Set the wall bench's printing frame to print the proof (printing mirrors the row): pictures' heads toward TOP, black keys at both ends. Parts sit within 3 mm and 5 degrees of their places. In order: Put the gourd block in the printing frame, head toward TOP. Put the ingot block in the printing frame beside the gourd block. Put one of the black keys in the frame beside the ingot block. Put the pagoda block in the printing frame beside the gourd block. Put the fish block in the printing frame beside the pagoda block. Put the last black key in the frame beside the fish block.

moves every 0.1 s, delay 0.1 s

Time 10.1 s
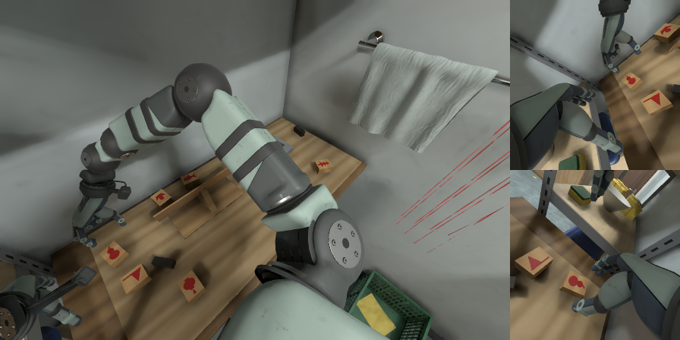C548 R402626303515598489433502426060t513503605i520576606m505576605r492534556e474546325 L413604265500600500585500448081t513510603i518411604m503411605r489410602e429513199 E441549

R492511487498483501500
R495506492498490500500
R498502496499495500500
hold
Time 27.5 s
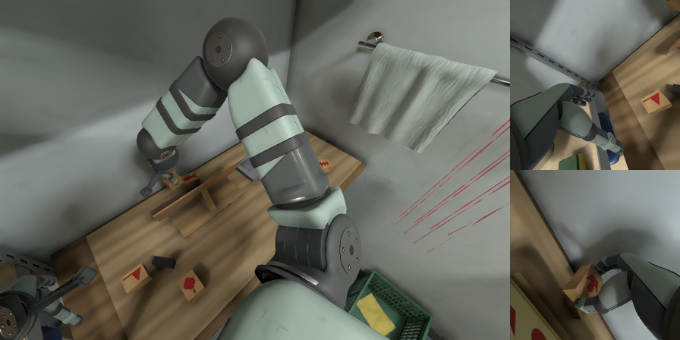C548 R433625354513598515424500564051t513508605i520571605m505571605r492534549e491528326 L413604266500600500585500448081t513510603i518411604m503411605r489410602e429513200 E441549

R549489532500503500500
R549488531
R549490531501502499500e552504511
R549493531501502499500r500501499
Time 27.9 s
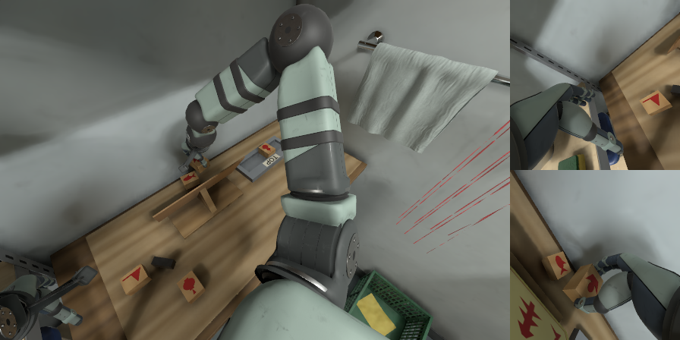C548 R457621369513598514426500567051t513508605i520571605m505571605r492535547e520527333 L413604266500600500585500448081t513510603i518411604m503411605r489410602e429513200 E441549

R549496531500502500500
R548499531500502500500e539508499
R546503529e514492489
R543504527501501499500e496484486
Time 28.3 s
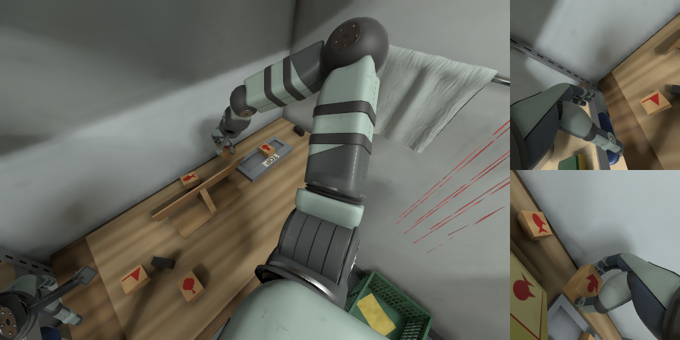C548 R477621382513598513427501569051t513508605i520571605m505571605r492536546e536528331 L412603265500600500585500448081t513510603i518411604m503411605r489410602e428513199 E441549

R543506527e491489492
R546510529e489497500
R549512531e486503506
R549513531e485509511
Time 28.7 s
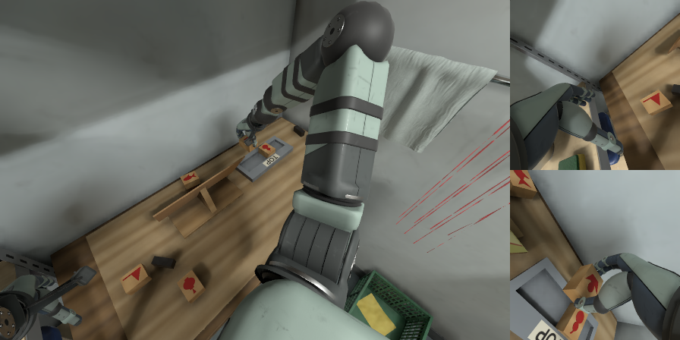C548 R498626396514598513428501570051t513508605i520571605m505571605r492536546e532525331 L413604266500600500585500448081t513510603i518411604m503411605r489410602e428513200 E441549

R546512529e486515515
R542511527e490519518
R533507520501501500500e494518516
R522505512e499514510
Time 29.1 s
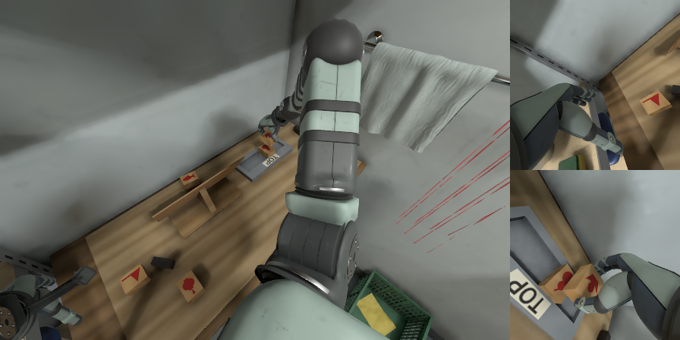C548 R515631407514598513429501570051t513508605i520571605m505571605r492536546e528531336 L412604265500600500585500448081t513510603i518411604m503411605r489410602e428513199 E441549

R511502505
R505500501
R501498499
hold
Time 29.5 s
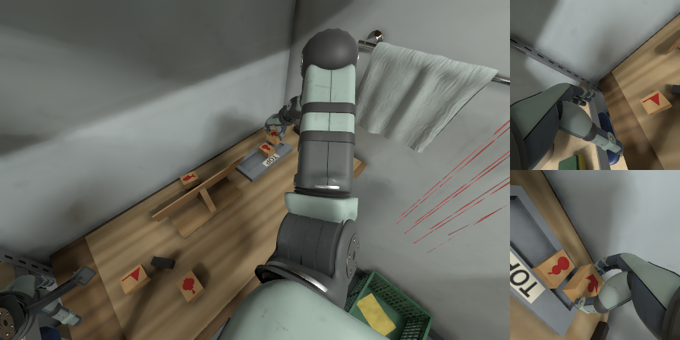C548 R519631410514598514429500571051t513508605i520571605m505571605r492536546e528534338 L412603265500600500585500448081t513510603i518411604m503411605r489410602e428513199 E441549

hold
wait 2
R499498498
hold
hold
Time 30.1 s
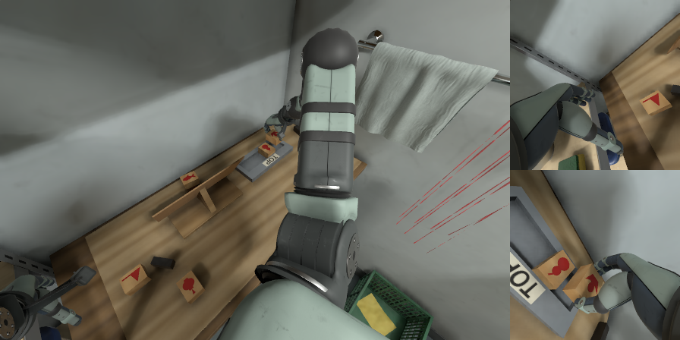C548 R519631409514598514429500571051t513508605i520571605m505571605r492536546e528534338 L412603265500600500585500448081t513510603i518411604m503411605r489410602e428513199 E441549

hold
R501506499499500501500
R502513500498500501500
R502515500
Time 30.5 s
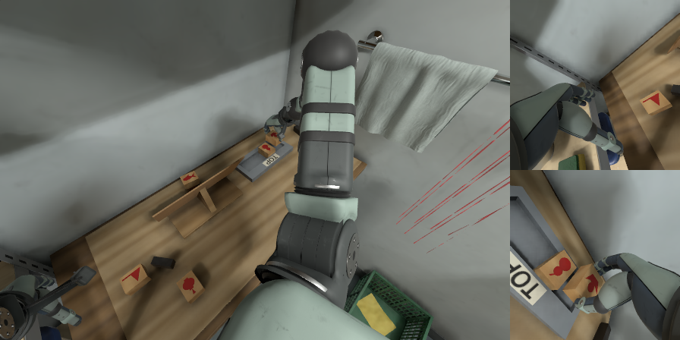C548 R519634410514598512429501571051t513508605i520571605m505571605r492536546e529536340 L412603266500600500585500448081t513510603i518411604m503411605r489410602e428513199 E441549

R501514500
R500512499
R500508498
R500507498t503528495
